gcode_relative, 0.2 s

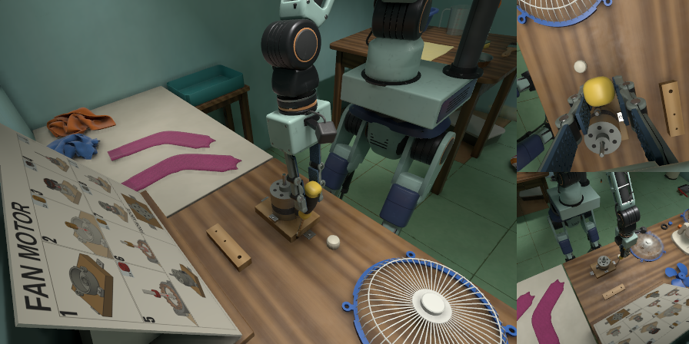R 470 103 930, 1 15 -99, 100 -4 1, 31. Base. Camera 789 385 1338, -46 -63 -63, -76 65 -10

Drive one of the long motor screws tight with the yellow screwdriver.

G91 G1 X-0.9 Y-22.7 Z3.8 A-4.9 B0.5 C-0.1 S20.3
